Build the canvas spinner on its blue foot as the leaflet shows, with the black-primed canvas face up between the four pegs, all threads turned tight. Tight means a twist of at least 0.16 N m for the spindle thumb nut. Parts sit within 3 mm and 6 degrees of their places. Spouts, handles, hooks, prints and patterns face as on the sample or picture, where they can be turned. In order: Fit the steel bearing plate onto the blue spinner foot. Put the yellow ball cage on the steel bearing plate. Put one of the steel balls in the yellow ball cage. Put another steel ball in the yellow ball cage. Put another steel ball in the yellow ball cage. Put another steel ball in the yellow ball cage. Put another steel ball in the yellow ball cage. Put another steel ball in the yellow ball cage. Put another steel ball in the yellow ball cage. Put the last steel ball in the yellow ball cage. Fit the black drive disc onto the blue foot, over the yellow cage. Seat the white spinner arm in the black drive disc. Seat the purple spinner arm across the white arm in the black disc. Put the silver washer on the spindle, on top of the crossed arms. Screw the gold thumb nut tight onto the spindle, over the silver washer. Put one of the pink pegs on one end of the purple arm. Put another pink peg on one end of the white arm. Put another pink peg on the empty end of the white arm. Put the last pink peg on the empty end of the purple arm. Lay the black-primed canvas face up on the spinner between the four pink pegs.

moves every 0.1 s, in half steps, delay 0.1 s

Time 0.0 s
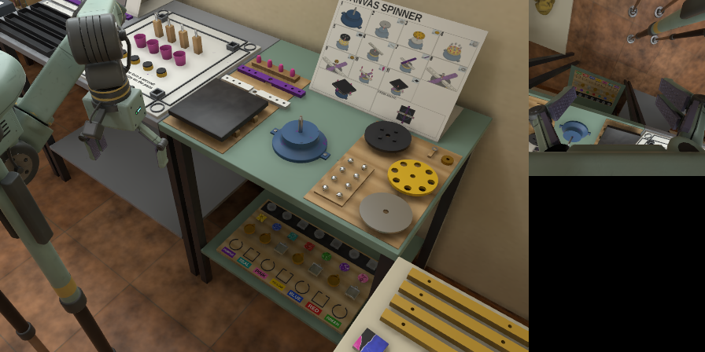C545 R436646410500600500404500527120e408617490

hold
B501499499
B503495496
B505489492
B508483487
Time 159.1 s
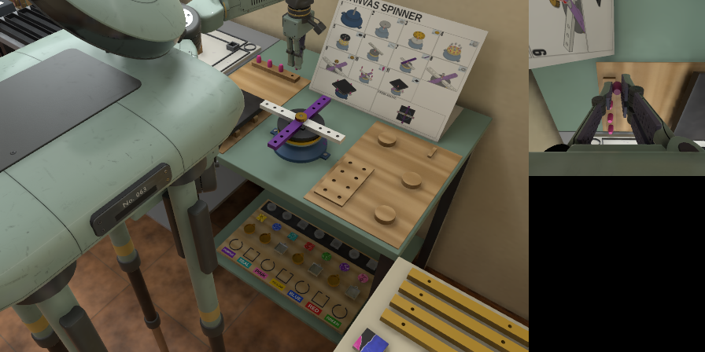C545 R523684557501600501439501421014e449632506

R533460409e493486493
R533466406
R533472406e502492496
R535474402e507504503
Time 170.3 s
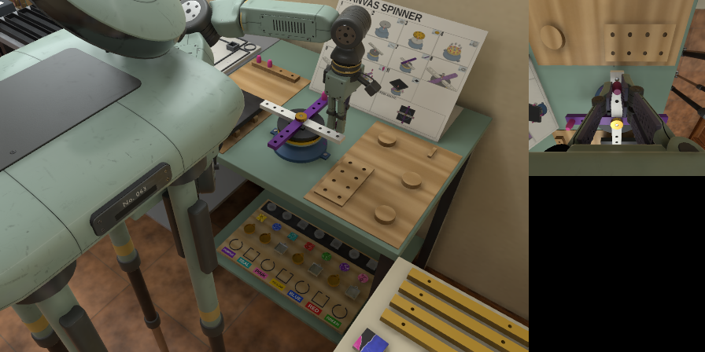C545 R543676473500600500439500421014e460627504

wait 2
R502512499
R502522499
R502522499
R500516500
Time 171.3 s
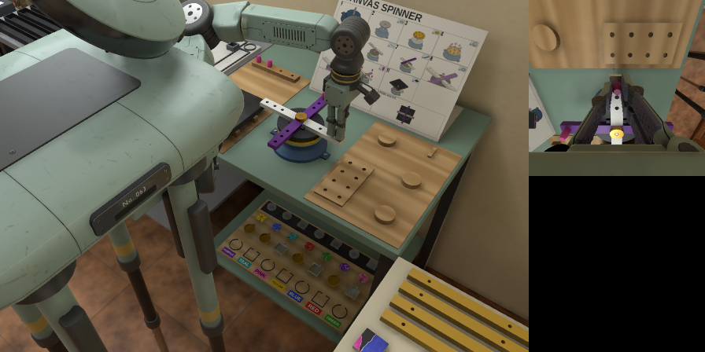C545 R544681473500600500439500421014e460629505

hold
hold
R501508502
R501504502
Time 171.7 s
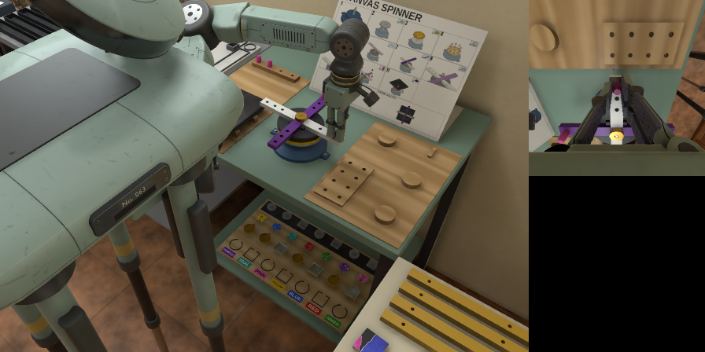C545 R544682473500600500438500421014e460630505

R499500503
R498496501
R498496501
hold
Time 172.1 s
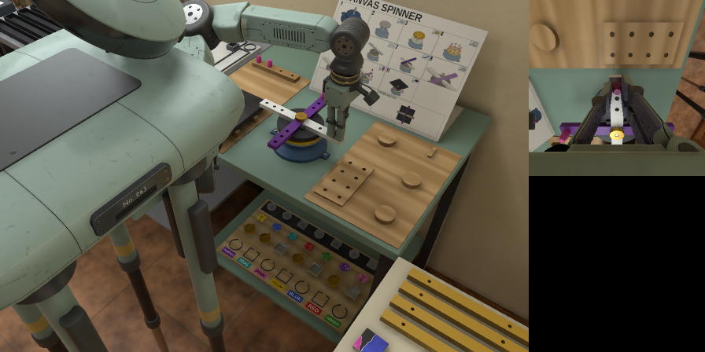C545 R544682473500600500438500421014e460630505

hold
R500500500
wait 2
R500500500500500500510
R500500500500500500508
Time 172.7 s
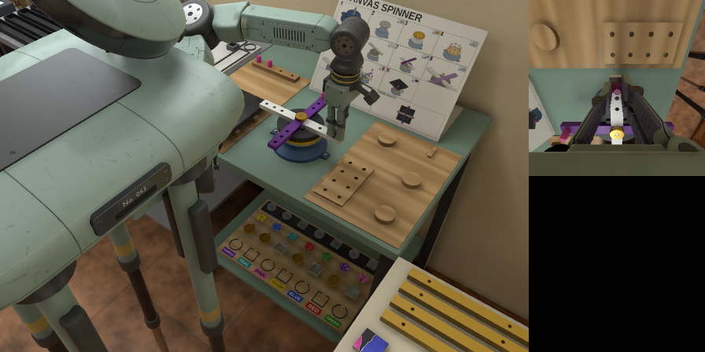C545 R544681473500600500439500421014e460630505

hold
hold
hold
hold
R500478500
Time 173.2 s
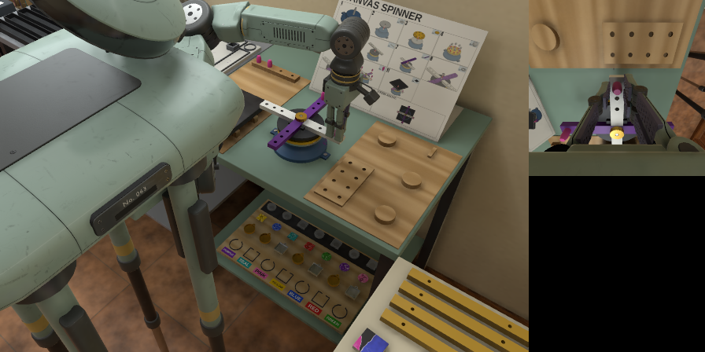C545 R544682473500600500439500421022e460630505

R499458503
R496458512
R489470528
R478482556
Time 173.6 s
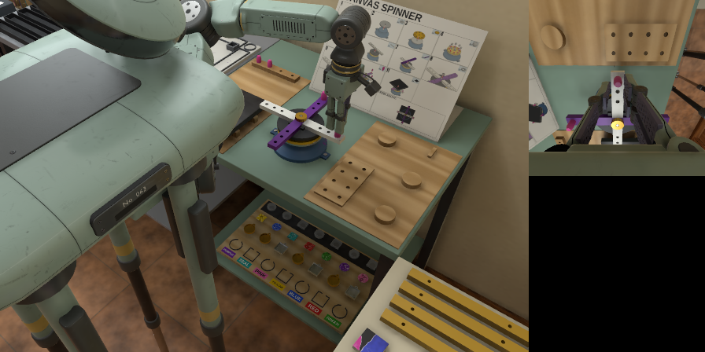C545 R543675474500600500438500421022e459627504

R468492581
R463498592
R462502597
R459506601
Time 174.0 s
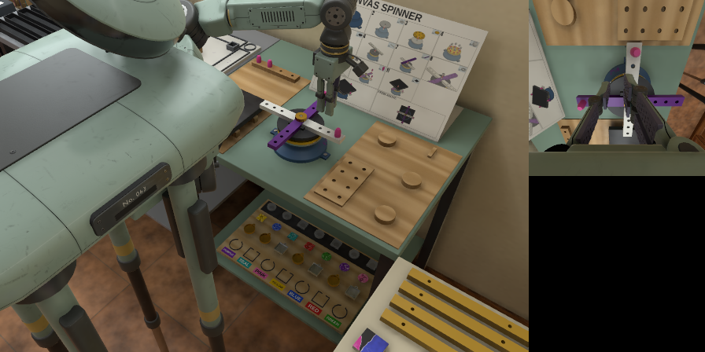C545 R537672489500600500438500421022e450630505

R459508601
R459510601
R462512597
R461512600
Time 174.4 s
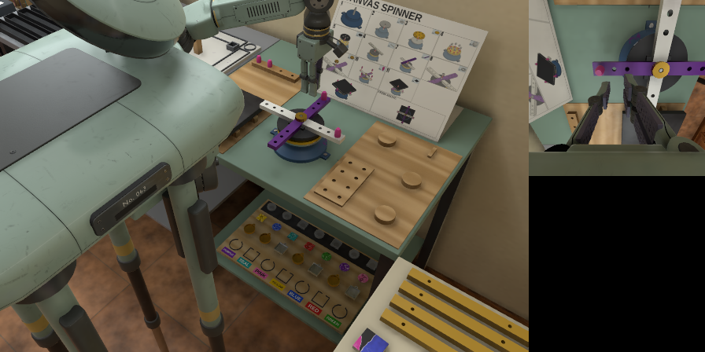C545 R529674511500600499438500421022e441635506

R462512597
R461514600e488498496
R463514596e493484493
R461514600e498494497
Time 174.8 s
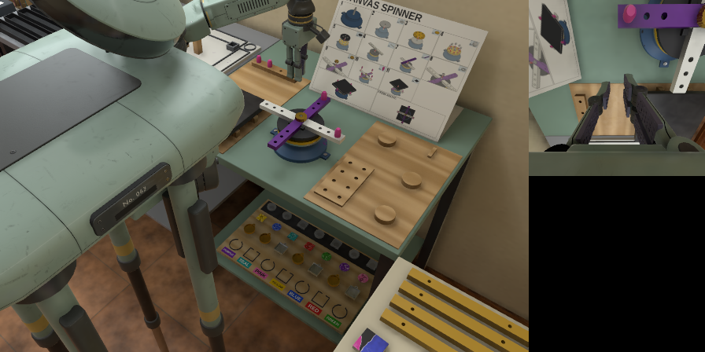C545 R520677533500600499438499421022e437638505

R462516597
R463520599
R463522599
R463522596
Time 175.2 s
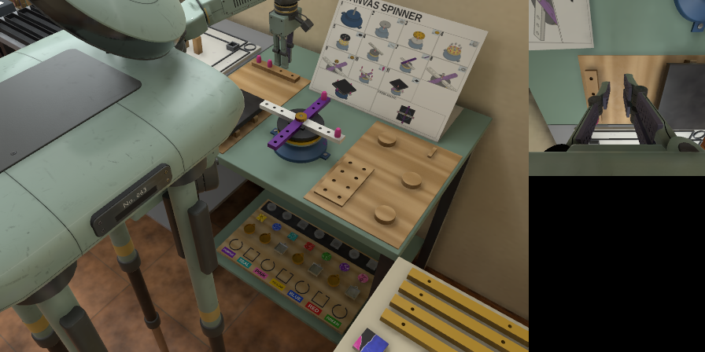C545 R512680555500600499439499421022e439639506

R465526595
R469528583
R474532571
R485532545
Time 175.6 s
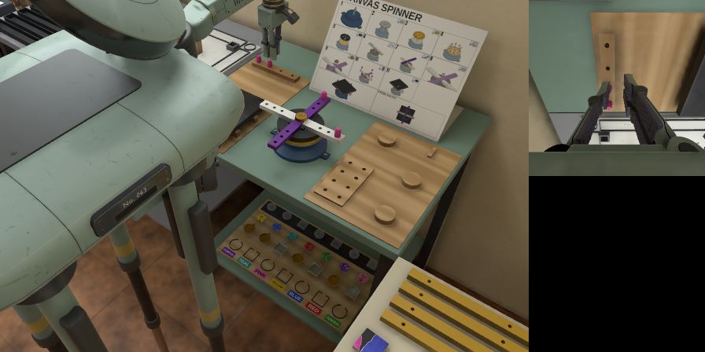C545 R504686575500600499439499421022e446643508

R497528518
R501516506
hold
hold
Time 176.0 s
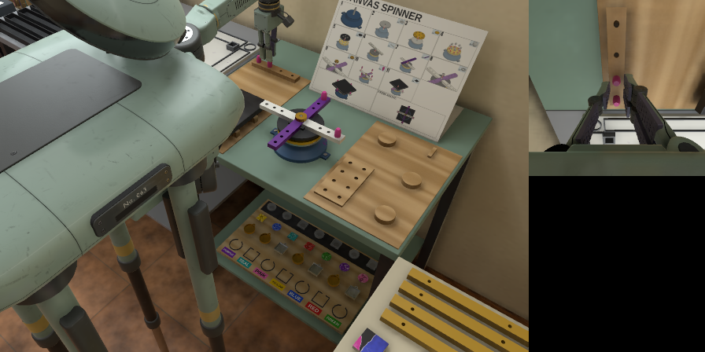C545 R502691581500600500439500421022e449646510

hold
R500500500
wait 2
R502512499
R500526500
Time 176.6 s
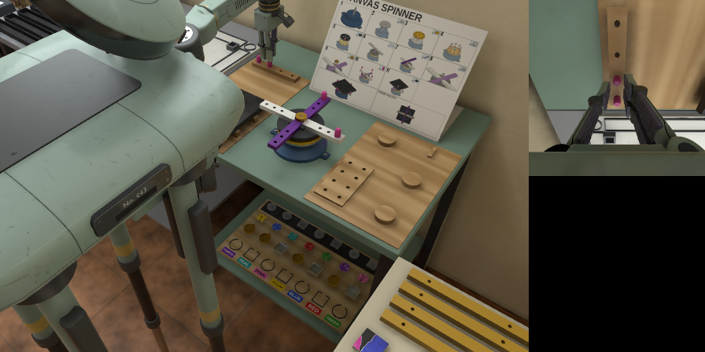C545 R502691581500600500439500421022e449646510

R500530500
R500524500
R500516500
R500512500
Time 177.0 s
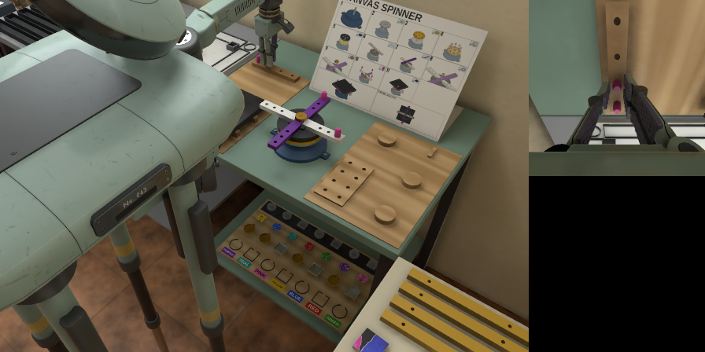C545 R502697581500600500438500421022e447649510

hold
hold
R500500500500500500486
hold
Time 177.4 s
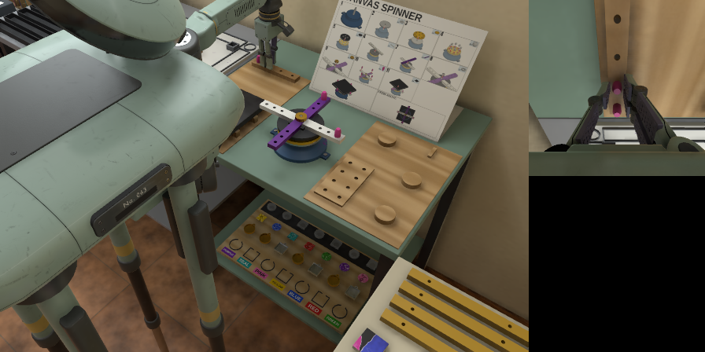C545 R502699581500600500439500421022e447649510

hold
hold
hold
hold
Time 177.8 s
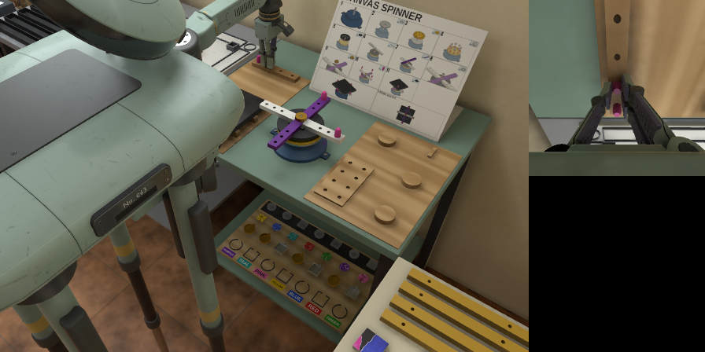C545 R502699581500600500439500421015e447649510

hold
hold
R502478499
R500454493
R499442468
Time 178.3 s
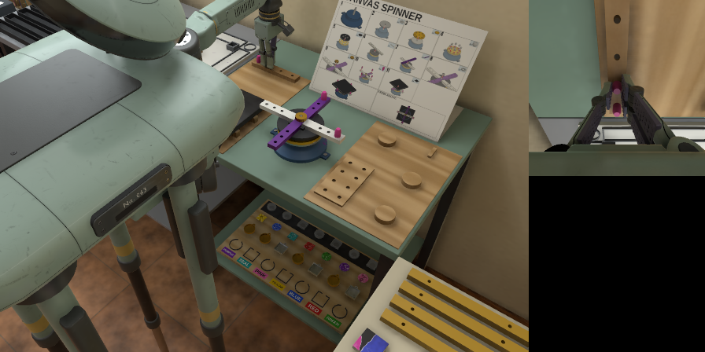C545 R502697581500600500439500421014e447649510

R497444438
R497446417
R496454408
R498460400
